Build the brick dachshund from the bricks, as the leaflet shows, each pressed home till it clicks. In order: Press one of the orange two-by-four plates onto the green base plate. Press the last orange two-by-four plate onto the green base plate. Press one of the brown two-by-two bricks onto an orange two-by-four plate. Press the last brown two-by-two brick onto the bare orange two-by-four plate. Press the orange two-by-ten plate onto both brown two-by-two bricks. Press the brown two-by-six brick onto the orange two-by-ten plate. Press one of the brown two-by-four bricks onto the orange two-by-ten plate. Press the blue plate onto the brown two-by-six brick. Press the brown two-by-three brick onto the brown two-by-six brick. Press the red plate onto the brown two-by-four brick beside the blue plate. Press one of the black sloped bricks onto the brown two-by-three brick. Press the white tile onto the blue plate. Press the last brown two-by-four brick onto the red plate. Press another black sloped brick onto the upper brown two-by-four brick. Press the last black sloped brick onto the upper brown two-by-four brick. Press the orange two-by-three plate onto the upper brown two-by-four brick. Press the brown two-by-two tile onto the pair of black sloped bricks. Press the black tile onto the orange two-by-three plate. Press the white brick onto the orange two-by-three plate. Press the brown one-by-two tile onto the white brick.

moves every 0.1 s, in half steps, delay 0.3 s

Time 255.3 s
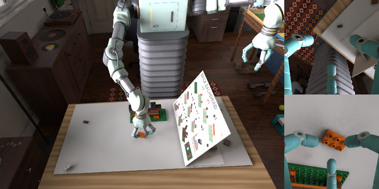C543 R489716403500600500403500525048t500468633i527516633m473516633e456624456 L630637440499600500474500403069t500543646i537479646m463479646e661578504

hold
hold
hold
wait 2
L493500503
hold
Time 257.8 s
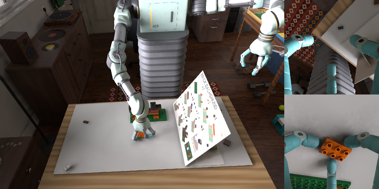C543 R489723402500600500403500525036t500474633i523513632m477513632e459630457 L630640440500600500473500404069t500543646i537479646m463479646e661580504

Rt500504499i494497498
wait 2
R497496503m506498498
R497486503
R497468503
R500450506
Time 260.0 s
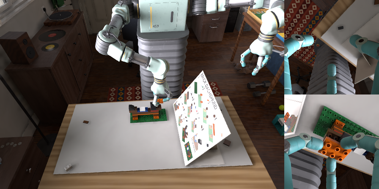C543 R517691438500600500400500499034t500476631i522512632m478512632e454605452 L630640440500600500474500404069t500543646i537479646m463479646e661580504

hold
hold
Rt500501500
hold
hold
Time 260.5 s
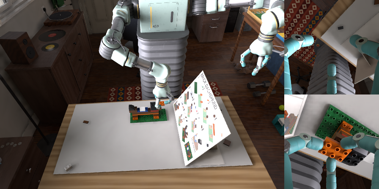C543 R518698439500600500400500497034t500476631i522512632m478512632e455609452 L630640440500600500473500404069t500543646i537479646m463479646e661580504

hold
hold
R496500502
Ri492499497
R498500501
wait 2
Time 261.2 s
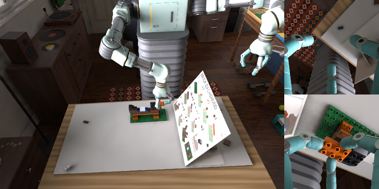C543 R518698439500600500400500497034t500476632i522512632m478512632e455609452 L630640440500600500474500404069t500543646i537479646m463479646e661580504

hold
R494508502501500497500
R493514503500498496500
R493518503
R495516504
R497512503
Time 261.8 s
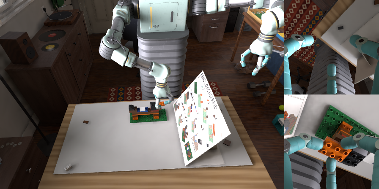C543 R517699439501600500400501497034t500476632i522512632m478512632e454610452 L630640440500600500474500404069t500543646i537479646m463479646e661580504

R497510503i492498496
Rm508499497
R499506503
Rt500501499i494498497m506498497
R500504500
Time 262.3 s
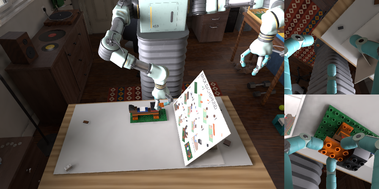C543 R517701439502600500400502496033t500476632i522512632m478512632e454612453 L630640440500600500473500404069t500543646i537479646m463479646e661580504

R499506503
hold
R499506503
Ri494498498
hold
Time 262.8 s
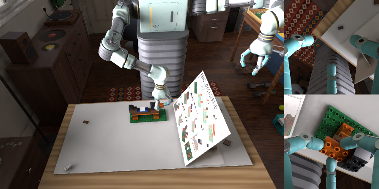C543 R517701439502600500400502496033t500476631i522512631m478511632e454612453 L630640440500600500474500404069t500543646i537479646m463479646e661580504

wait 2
Ri497499499m503499499
Ri499500500m501500500
Rt500498500i501501500m499501500
Rt500497500i502502500m498502500
Rt500495500i503502500m497502500
R497500503t500494500i504503500m495503501
Rt500495501i504503501m496503501
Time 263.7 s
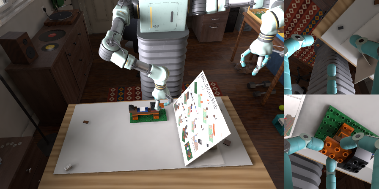C543 R517702439502600500400502496035t500475631i523512631m477512631e454612453 L630640440500600500473500404069t500543646i537479646m463479646e661580504

hold
R498500501
Rt500499501
R498498501
R499494503i500501500
